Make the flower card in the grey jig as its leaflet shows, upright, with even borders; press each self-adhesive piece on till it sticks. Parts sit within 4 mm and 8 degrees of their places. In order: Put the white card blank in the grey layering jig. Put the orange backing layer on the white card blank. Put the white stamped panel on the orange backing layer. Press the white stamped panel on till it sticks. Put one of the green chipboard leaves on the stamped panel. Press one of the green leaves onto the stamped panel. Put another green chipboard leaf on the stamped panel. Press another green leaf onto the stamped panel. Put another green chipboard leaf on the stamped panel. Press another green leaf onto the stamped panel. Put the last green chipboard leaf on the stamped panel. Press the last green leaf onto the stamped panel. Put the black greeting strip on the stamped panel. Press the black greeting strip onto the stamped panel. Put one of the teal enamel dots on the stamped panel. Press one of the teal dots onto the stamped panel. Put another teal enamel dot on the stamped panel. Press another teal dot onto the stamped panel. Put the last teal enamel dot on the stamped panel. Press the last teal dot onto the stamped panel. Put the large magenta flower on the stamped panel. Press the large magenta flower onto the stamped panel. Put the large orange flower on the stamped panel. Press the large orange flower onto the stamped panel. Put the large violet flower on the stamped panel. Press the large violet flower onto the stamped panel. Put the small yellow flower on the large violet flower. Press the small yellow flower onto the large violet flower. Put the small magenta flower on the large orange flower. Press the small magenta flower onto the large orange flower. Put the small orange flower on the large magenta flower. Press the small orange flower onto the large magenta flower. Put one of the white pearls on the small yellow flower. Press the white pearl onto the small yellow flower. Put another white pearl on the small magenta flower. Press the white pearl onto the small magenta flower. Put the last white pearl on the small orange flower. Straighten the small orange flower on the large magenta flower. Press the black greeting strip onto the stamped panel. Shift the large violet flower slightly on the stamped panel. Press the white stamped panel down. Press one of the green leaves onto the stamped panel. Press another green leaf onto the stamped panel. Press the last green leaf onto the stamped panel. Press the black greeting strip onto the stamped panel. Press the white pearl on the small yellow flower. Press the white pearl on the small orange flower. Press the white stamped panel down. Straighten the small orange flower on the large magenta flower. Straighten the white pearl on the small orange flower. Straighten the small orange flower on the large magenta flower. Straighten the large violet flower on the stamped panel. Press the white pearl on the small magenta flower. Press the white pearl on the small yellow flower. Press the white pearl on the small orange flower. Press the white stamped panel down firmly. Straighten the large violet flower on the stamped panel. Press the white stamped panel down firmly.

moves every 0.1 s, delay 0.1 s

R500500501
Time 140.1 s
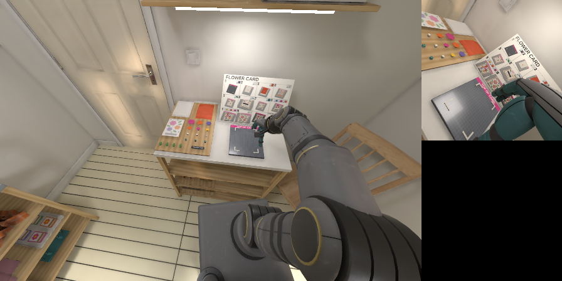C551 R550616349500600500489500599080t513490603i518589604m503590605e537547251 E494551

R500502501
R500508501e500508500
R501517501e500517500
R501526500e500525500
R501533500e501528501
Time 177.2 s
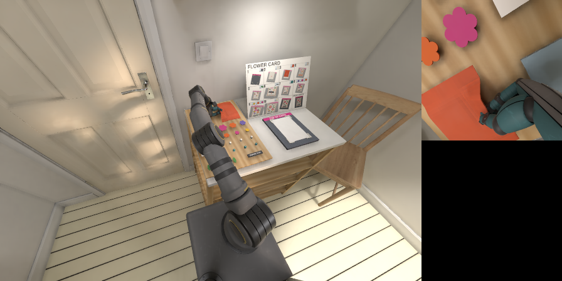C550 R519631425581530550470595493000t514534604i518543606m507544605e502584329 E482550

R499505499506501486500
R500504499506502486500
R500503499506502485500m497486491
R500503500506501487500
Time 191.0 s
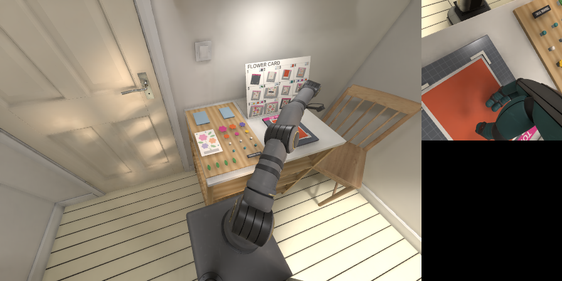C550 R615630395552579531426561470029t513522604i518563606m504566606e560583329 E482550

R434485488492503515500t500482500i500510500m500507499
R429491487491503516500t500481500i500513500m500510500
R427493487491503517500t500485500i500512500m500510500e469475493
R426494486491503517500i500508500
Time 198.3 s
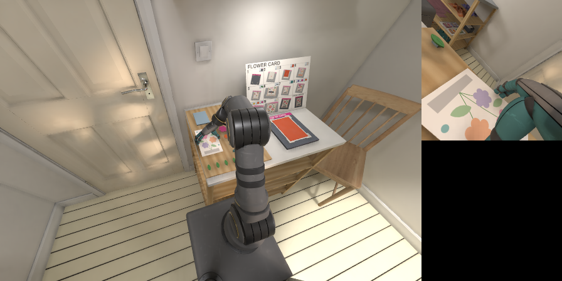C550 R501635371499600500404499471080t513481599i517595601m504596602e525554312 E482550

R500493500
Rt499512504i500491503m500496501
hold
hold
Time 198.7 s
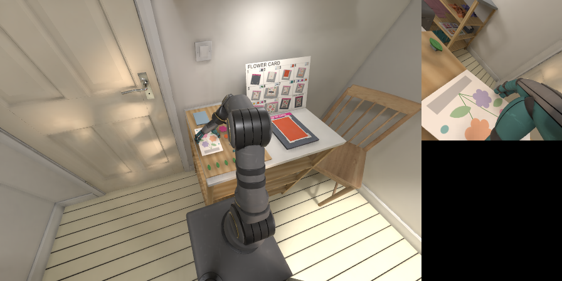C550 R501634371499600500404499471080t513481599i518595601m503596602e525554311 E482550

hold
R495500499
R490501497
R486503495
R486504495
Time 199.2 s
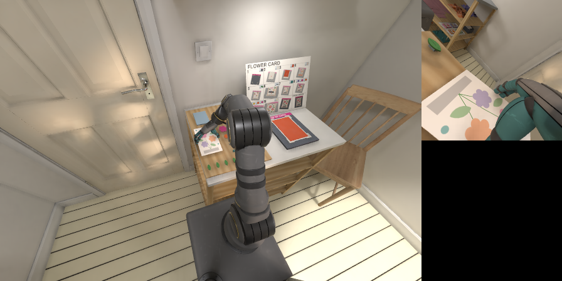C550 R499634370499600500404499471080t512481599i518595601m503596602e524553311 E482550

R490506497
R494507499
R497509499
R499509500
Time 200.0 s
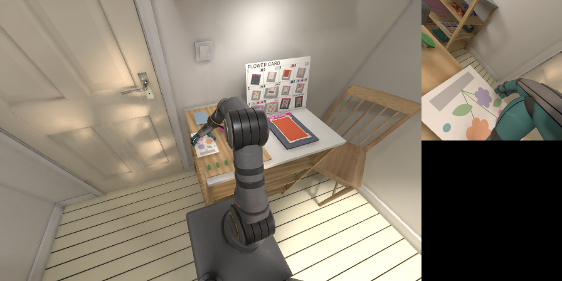C550 R496637369499600500404499471080t512481599i518595601m503596602e523554311 E482550

Rt501510504i500493503m500497501
Rt500503501i500498501m500499500
Rt500499500i500501500m500501500
Rt499499499i500501499m500501499
Rt499498499i500501499m500502499
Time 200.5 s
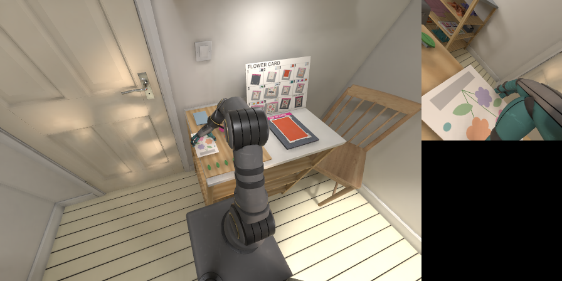C550 R496638369499600500404499471080t513480599i518597600m503597602e523554311 E482550

Rt503497498i500502498m500502498
Rt502494496i500507495m500506495
Rt499495496i500507495m500507495
Rt498497497
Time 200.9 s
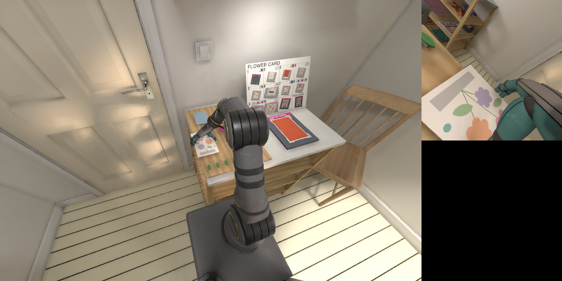C550 R496638369499600500404499471080t514477597i518600598m503600599e523554311 E482550

Rt499499499
hold
hold
R500498500
R500491500
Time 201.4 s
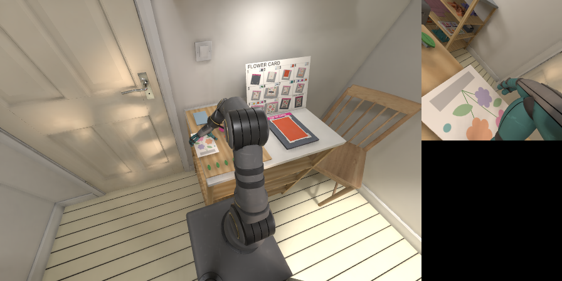C550 R496638369499600500404499471080t513473594i518605594m503605596e523554311 E482550

R499482500500500498500t500503502i500496503m500496503
R495477499502500492500t500508505i500490507m500491506
R491476497505500485500t500512507i500487509m500487508
R488480496506500481500i500486508m500487507
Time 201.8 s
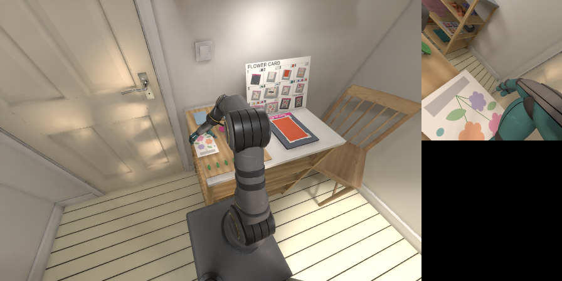C550 R495633369503600501404503471080t512478597i518599599m503600600e523553309 E482550

R486484496507500480500i500485505m500487504
R485489496507500480500t500504502i500486503m500488502
R485492496506500481500t500504502i500490501m500489501
R486495496506500482500t500505502i500490500m500488500
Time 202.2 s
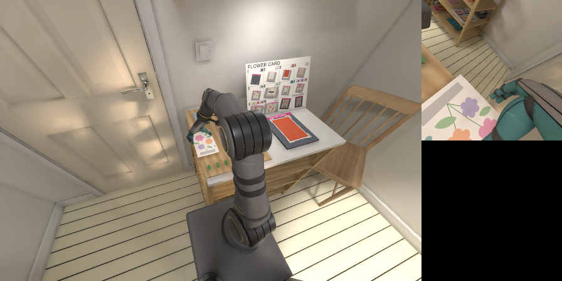C550 R491628368525597508408526471080t513487602i518581605m503584605e521550303 E482550

R486497496506500483500t500509502i500489500m500488500
R486497496506500483500t500511502i500488500m500488500
R486498496506500483500t500509501i500488500m500488500
R486498496506500482500t500511500i500488500m500488500
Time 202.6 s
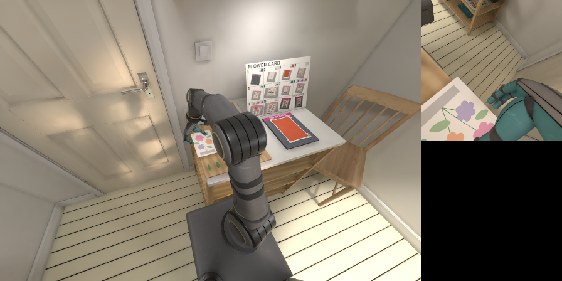C550 R487626366543589513415545474060t513497604i518568605m504570605e517550301 E482550

R486498496506500482500t500512500i500488500m500488500
R486498496505500482500t500512500i500494500m500492500
R486499496505500483500t500512500i500495500m500495500
R488504496505500484500t500512500m500497500
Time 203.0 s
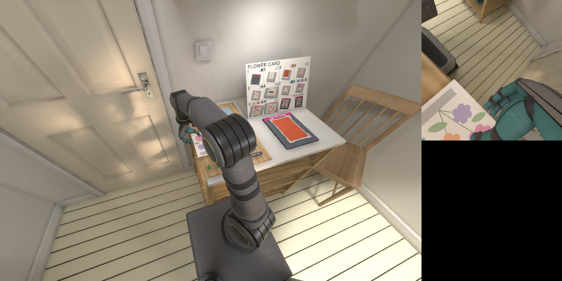C550 R483626365559578518425562477035t512510605i518557606m504557605e513551300 E482550

R489508497505500485500t500511500e478509499
R494515498t500501500i500498500m500498500
R497518499502500494500t501504499i500496499m500497499
R500514500t500504500i500500499m500499500
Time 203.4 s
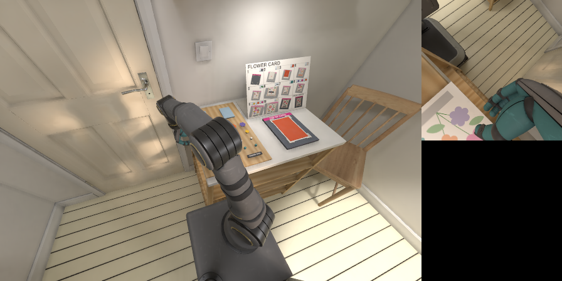C550 R481628364570568521435573480023t513519605i518554606m504555605e506554301 E482550

R501509500t500505499i500499499m500499499
Rt500508498i500497499m500498499
Rt500500501i500502501m500501500
Rt500503500i500499500m500499500
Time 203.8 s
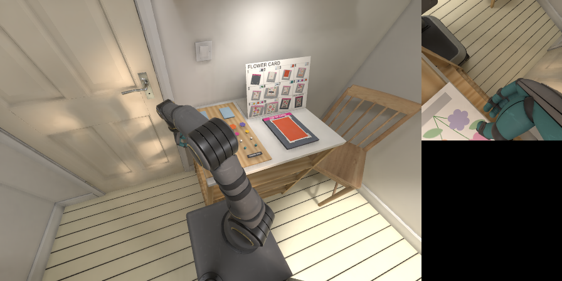C550 R481631364571567522436574480014t513525603i518551604m504553604e505555301 E482550

Rt501507499i500497499m500498500
Rt500500501i500502500m500501500
Rt500498501m500502501
hold
hold
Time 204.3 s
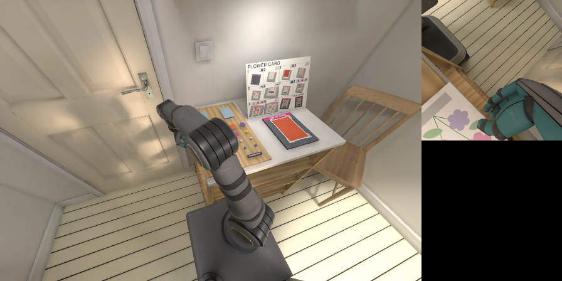C550 R481631364571567522436574480014t513526605i518553605m504553605e505555301 E482550

hold
hold
R501499501
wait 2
R504507501
R507513502500499500500
R509515503
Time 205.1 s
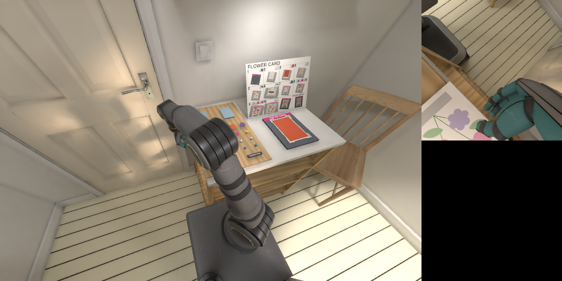C550 R481632365571567522436574480017t513525605i518555605m504554605e505555301 E482550

R510512504
R510507504
R510504503t500502500i500498501m500498500
R507501502502500496500t500504499i500499500m500499499
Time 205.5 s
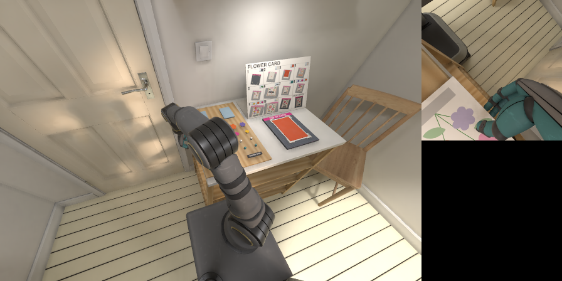C550 R484636366571567522436574480017t513525605i518555605m504554605e505555302 E482550

R503500501503500492500t500510498i500496499m500497499
R499499500504500488500t500501500i500498500m500499500
R498499500504500486500m500498500
R498499500505500486500m500497500
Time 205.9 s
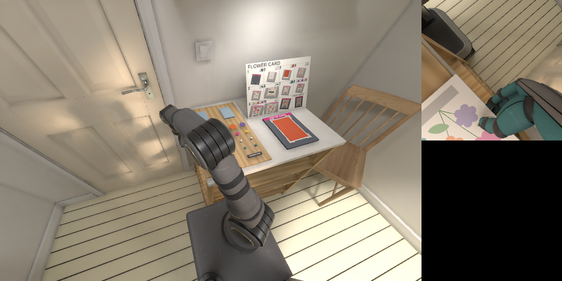C550 R485636366576560524443580482010t513530604i518552605m504554606e503556302 E482550

R498499500505500487500
R499499500503500490500m500496499
Rt500499500
Rm500500499
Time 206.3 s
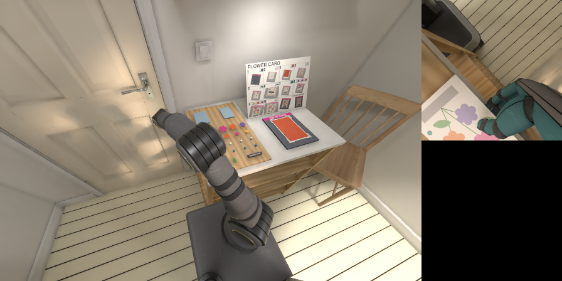C550 R485635366584548527454588485012t513527605i518552606m504551605e499558302 E482550

Rt500503500i500496500m500497500
Rt500506500i500494500m500496501
R500501500i500494500
Rt500506500i500493500m500495500
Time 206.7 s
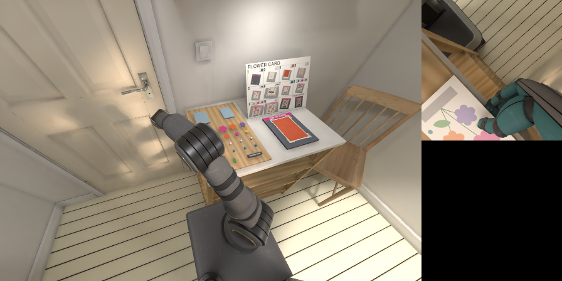C550 R484635366584547527455588485005t513530605i518548606m504548606e498559302 E482550

Rt500505500m500494500
Rt500504499i500496499m500498499
Rt501511495i499492496m500497498
Rt502519491i498488494m500495496
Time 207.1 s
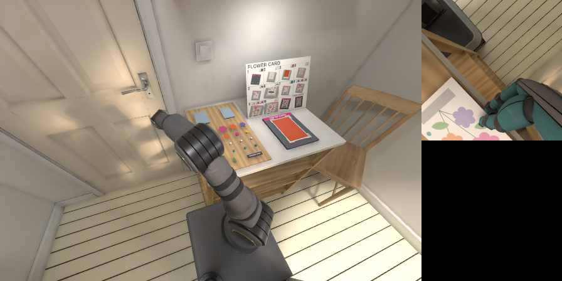C550 R484635366584547527455588485000t513533605i518544606m504545606e498559302 E482550

Rt502520491i498487494
Ri499487494m501494497
hold
Rt504518492
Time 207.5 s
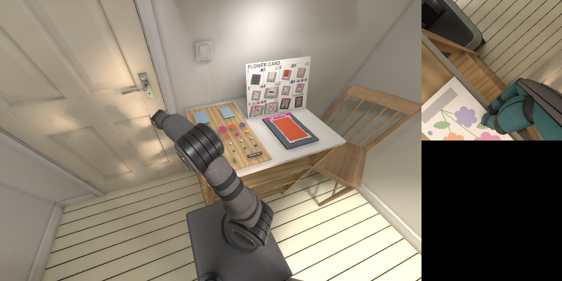C550 R484635366584547527455588485000t511535604i514544605m504545605e498559302 E482550

hold
hold
R501493500
R501487500
R501482500
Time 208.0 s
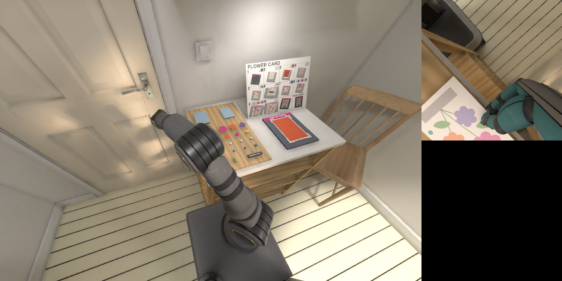C550 R484635365584547527455588485000t512535604i515544605m504544605e498559302 E482550

R501479501
R501473501
R501468501
R501464500
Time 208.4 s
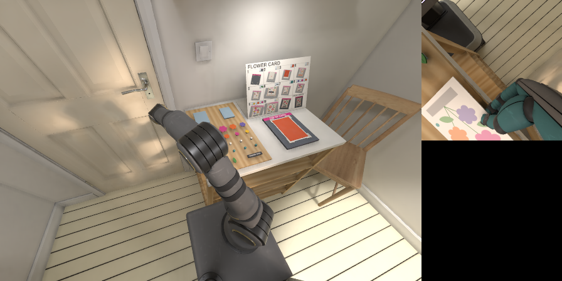C550 R484629366584547527455588485000t512535604i515543605m504544605e500557301 E482550

R501464500
R501473500
hold
hold
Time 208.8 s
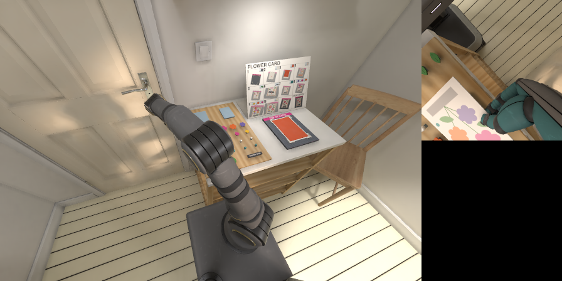C550 R484618365584547527455588485000t512535604i515543605m504544605e502555299 E482550

hold
hold
hold
hold
B499495500
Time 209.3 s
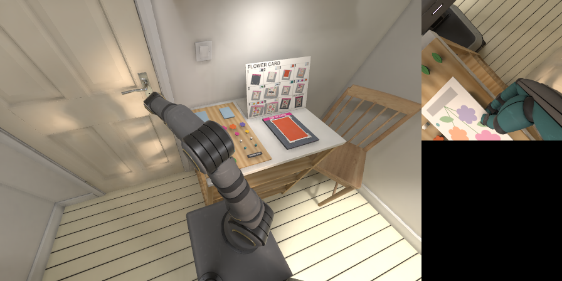C550 R484617365584547527455588485000t512535604i515543605m504544605e502555299 E482550

B496484500
B492472499
B489462499
R501499500 B487454499
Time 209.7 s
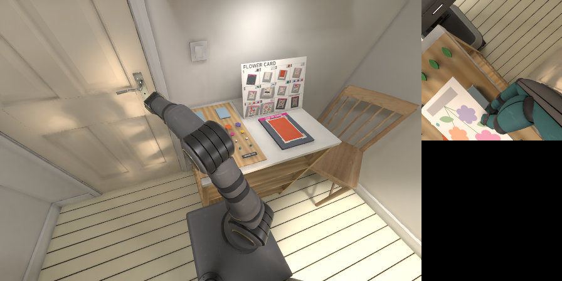C551 R486619361584547527455588485000t512535604i515543605m504544605e502557294 E482550

B485447499
B483441499
B482438499
B482437499
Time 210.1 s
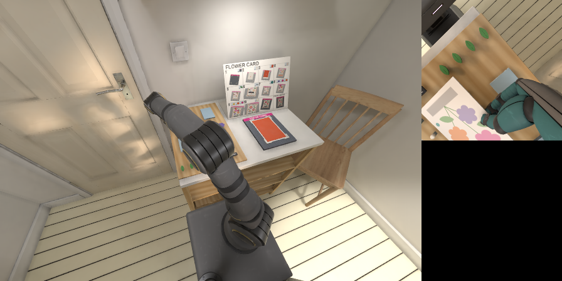C550 R477619361584547528456588485000t512535604i515543605m504544605e496557295 E482550

B483438499
Rt502518492i501486493m499493496 B484442500
B485448500
B487456499
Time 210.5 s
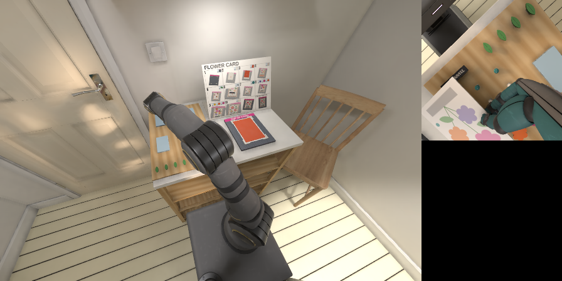C550 R488616362584547527455588485000t512535604i517543605m503544605e503555296 E482550

Ri499489495m501495498 B490465499
B493475500
B496486500
Ri501486494
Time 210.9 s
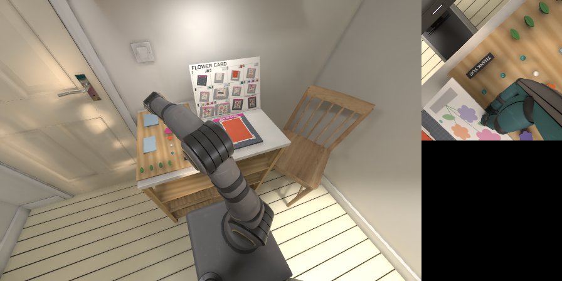C550 R481617361584547527455588485000t512535604i515543605m504544605e498556295 E482550

hold
hold
Ri499491496m500494497
Ri498493497m500493496
